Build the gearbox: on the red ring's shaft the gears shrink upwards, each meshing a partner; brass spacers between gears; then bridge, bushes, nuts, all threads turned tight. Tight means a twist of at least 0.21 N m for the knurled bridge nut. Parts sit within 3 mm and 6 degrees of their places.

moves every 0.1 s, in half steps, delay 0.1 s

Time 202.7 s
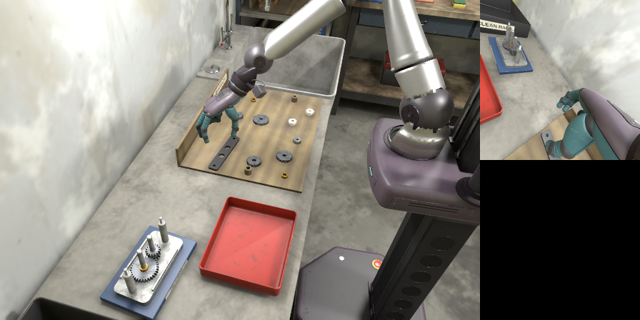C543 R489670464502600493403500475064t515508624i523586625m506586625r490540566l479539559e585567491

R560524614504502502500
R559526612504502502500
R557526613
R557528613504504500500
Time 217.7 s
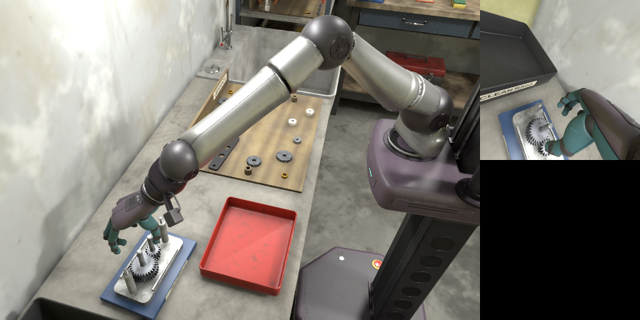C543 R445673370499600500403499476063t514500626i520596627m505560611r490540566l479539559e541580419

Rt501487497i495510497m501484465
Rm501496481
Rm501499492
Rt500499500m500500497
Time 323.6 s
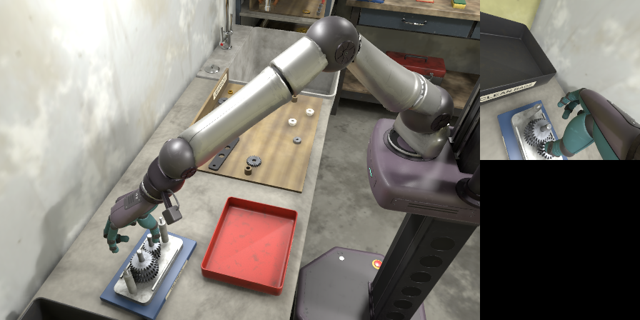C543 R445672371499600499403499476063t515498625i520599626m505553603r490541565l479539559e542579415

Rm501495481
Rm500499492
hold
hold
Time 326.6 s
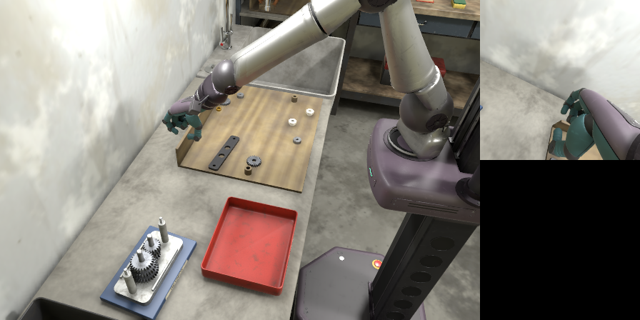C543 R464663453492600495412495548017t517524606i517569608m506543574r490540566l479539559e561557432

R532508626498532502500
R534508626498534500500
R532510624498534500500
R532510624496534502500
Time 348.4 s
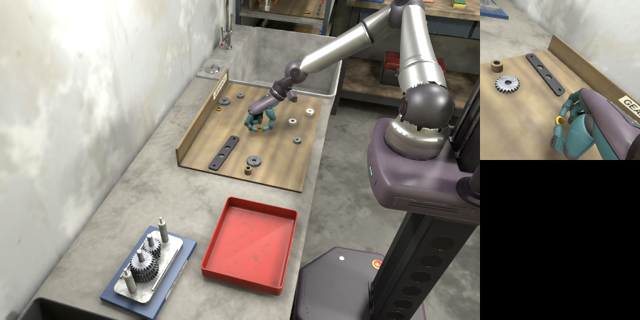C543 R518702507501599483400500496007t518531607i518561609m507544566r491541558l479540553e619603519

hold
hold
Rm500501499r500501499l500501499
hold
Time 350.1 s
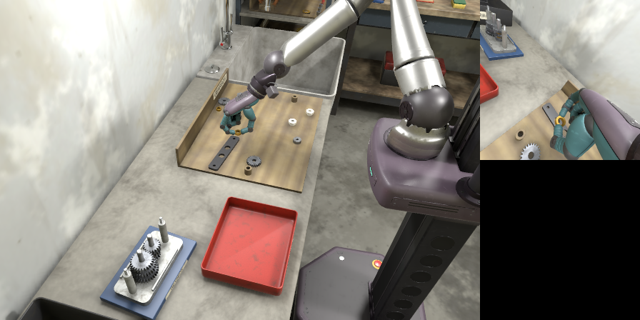C543 R496679468502598483400500490007t518531607i518561609m507545563r490542556l478542551e588573499

R441470390500494502500
R441472392
R441474392500496500500
R441476390500496500500
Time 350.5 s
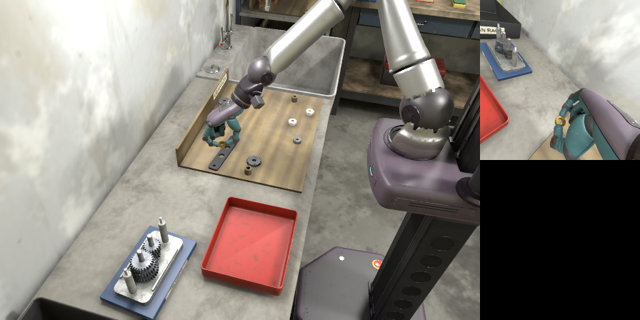C543 R485674448502599483401500487007t518531607i518561609m507545563r490542556l478542551e574567485

R441478390500494500500
R441480390500494500500
R441482392
R439482390500496502500e438512434
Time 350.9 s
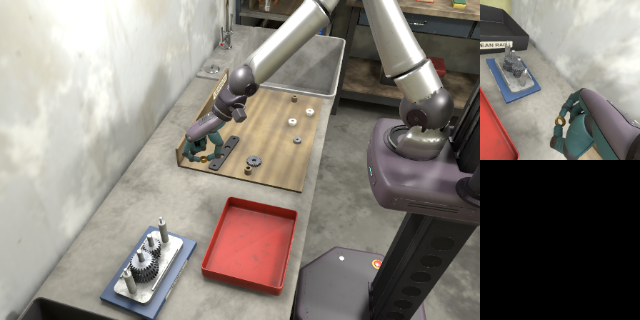C543 R474670428503598483401500484007t518531607i518561609m507545563r490542556l478542551e562566471

R441484390500494502500e440518438
R439488390
R441490392500496500500
R441494390500496500500
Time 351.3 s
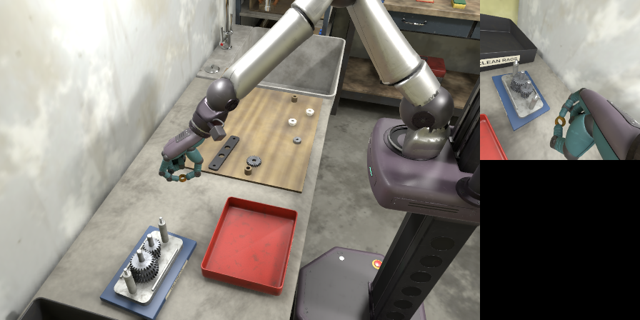C543 R462668408503599483402500481007t518531607i518561609m507545563r490542556l478542551e551569459

R441496390498494502500
R443502395498494502500
R446506403
R454514415500496500500
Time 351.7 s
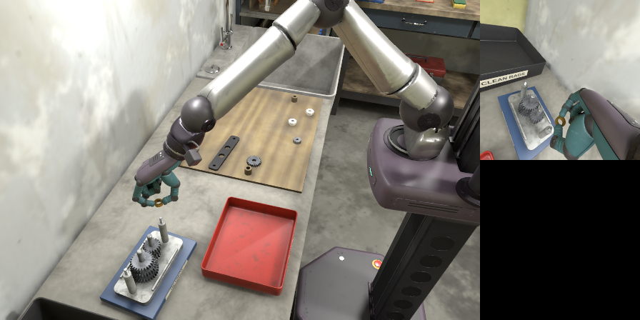C543 R451668388504598483403500477007t518531607i518561609m507545563r490542556l478542551e541578447

R461520428
R473526450
R482528469500500502500
R493524484
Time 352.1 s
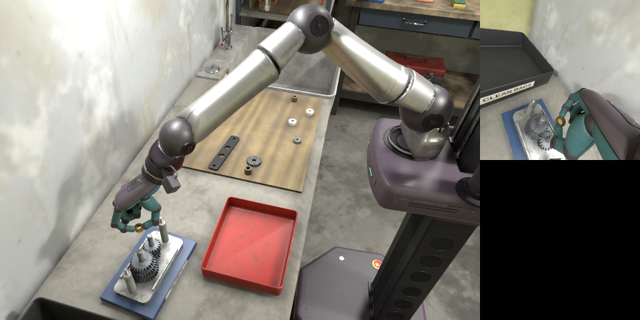C543 R444672376505598483403501476007t518531607i518561609m507545563r490542556l478542551e535585439

Re492516497
R500504500
hold
R502498502
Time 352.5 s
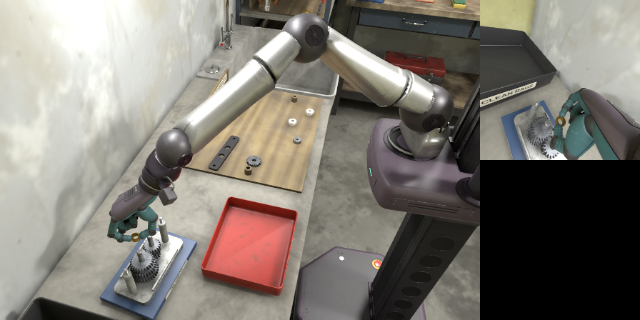C543 R443675374504598483403500476007t518531607i518561609m507545563r490542556l478542551e534587438

hold
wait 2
R504496504
R504496506
hold
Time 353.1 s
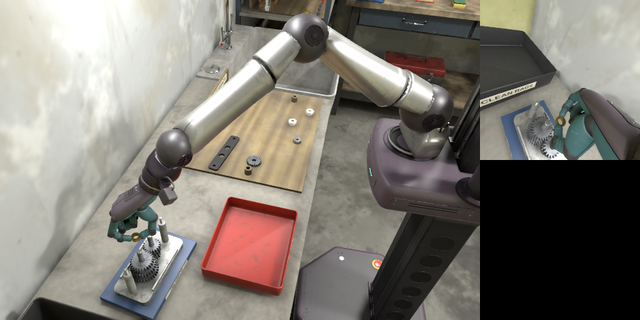C543 R444675374504598483403500476007t518531607i518561609m507545563r490542556l478542551e534587438

hold
hold
R507504486
R510510471
R510518473
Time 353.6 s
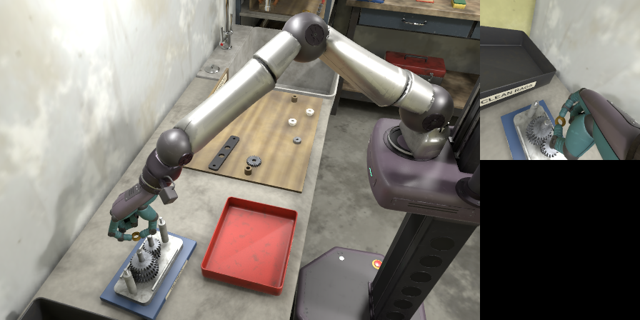C543 R444675373504598483403500476007t518531607i518561609m507545563r490542556l478542551e534587437

R505520488
R504520500
R502518502
R504516500
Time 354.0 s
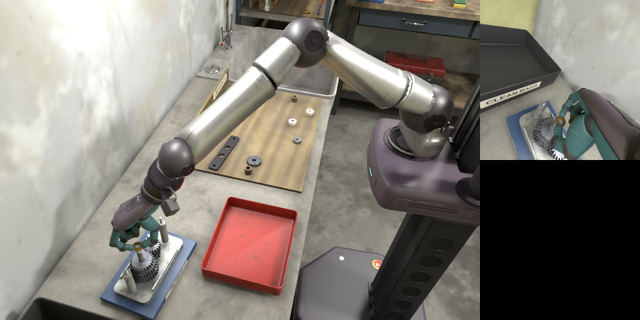C543 R445679371504598483403500476007t518531607i518561609m507545563r490542556l478542551e533589435

R502514500
R502512502
R502512502
R502516502
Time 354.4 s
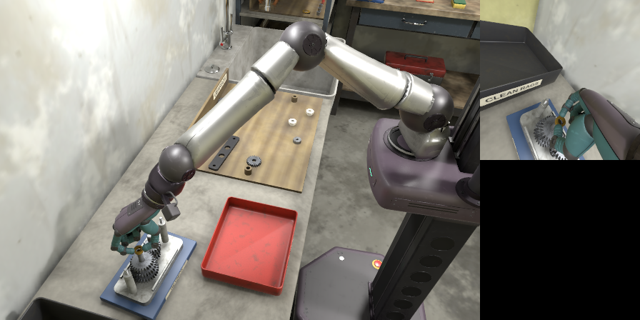C543 R445682370504598483403500476007t518531607i518561609m507545563r490542556l478542551e533590434

R504522502
R502526502
R502528502
R502522502i502493496r500501500
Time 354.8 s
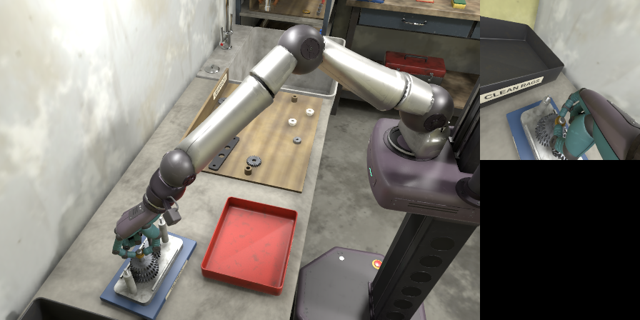C543 R445687370504598483403500476007t518531607i518561609m507545563r490542556l478542551e532592433

R502516502
R504510502
R504506502
R502502502
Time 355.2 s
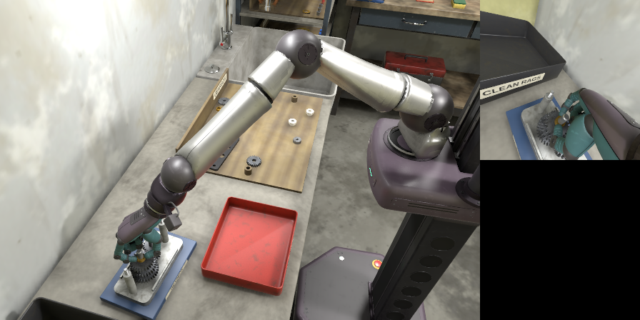C543 R445690370504598483403500476007t518531607i519561608m507545563r490543556l478542551e531593432

R502500502
hold
hold
Rt500501499i500497498
R502496502t500499500i500499500
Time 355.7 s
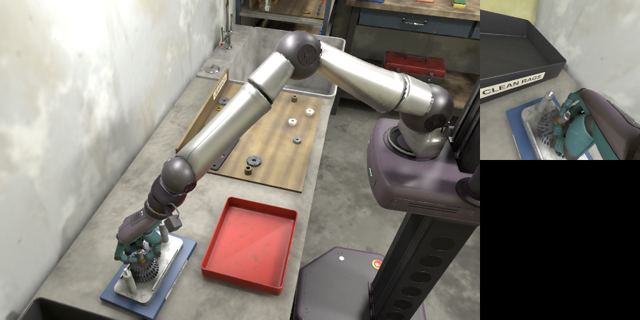C543 R445690370504598483403500476007t518531607i519561608m507545563r490543556l478542551e531594432

Rt500498500i500502500
R502494502t500496500i500504500
R502482502t499490499i499512499m500499503r500499502l500499501
R502464502t497484506i497521506m500500506r500500504l501497503
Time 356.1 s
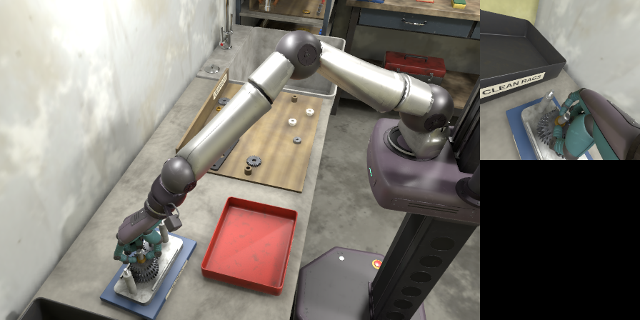C543 R445690371504598483403500476013t518527607i519565608m507545563r490543556l478542551e531593433

R504442502t498483514i497524517m500500506r500499504l500499504
R504424504t500485516i498515515m500500506l500499503
R505406512t501490510m500499505r500497504l500501504
R508398526500502500500i500500501m500499504r500498504e526454534
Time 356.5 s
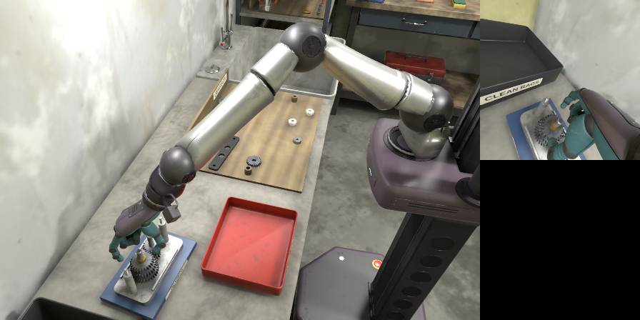C543 R445680371504598483403500476046t516506622i515590625m507544571r490542561l478540555e534587435

R516406555502512498500t500498501r500499504e537442538
R524426589502524498500l500500501
R529448612502534498500t499500500r500500502
R532466622504540498500t499500500l500499501
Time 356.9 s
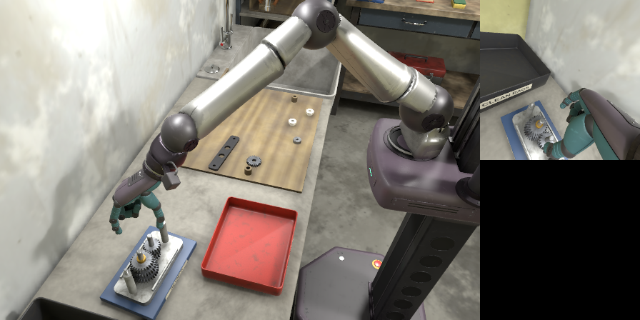C543 R447664382503599484401501485049t516503624i515590625m507543574r490540565l478540558e543574441

R530478624504542496500t499500500
R530486626504542496500
R530492628504542496500l501500501
R532496628504542498500e539466508
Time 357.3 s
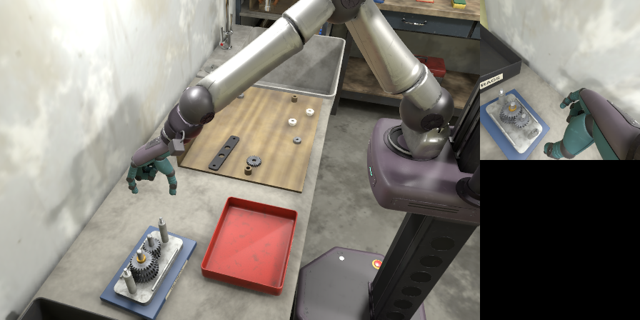C543 R452660404501599485401503512049t515503624i515590625m507543574r490540566l478540559e552564442

R532498626506542498500
R532502626506542498500
R532506626504542496500
R532508626504542496500l500499500
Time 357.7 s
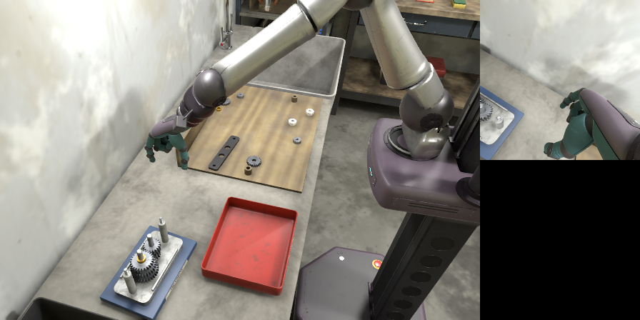C543 R458660427499599488407503537049t515503624i515590625m507543574r490540566l479540559e558559443

R530510628504542496500
R532512626504542498500
R532514626504542498500e501500510
R532516624506542498500e495504514
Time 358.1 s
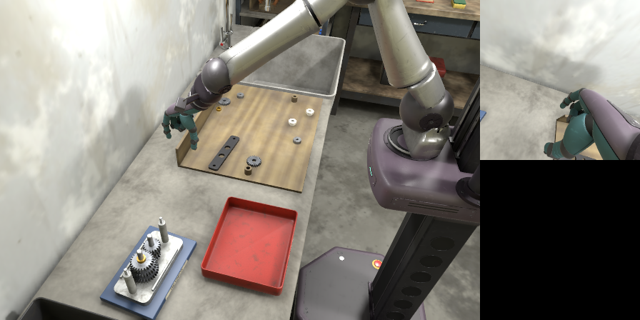C543 R463663450498599490421504561049t515503624i515590625m507543574r490540566l479539560e560558444

R530518626506542496500e489510517
R530520624504542496500
R530522624504542498500
R530522624504542498500
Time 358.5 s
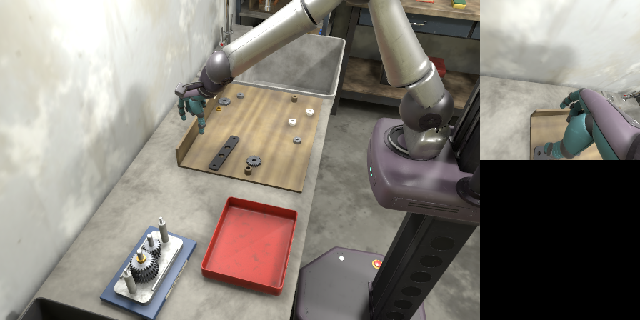C543 R468666473498600493440504580049t515503624i515590625m507543574r490540566l479539560e558560447

R530526622504542498500
R530528622504542498500
R530532622504540498500
R530532622506540498500e468540538
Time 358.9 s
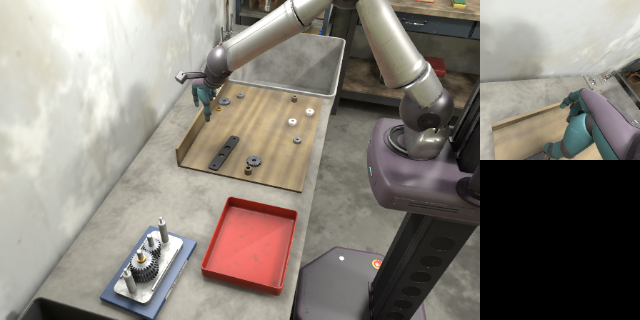C543 R473671496498600496463503593049t515503624i515590625m507543574r490540566l479539560e553565451

R530536620506540496500
R530540616504540496500
R527544608504536498500
R524546597504532498500
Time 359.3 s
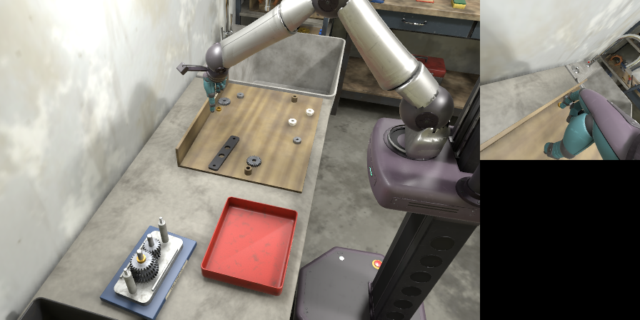C543 R478678518500600498487501599049t515503624i515590625m507543574r490540566l479539560e547574459

R521548579502522500500
R516546561502512500500
R513542541
R508536526
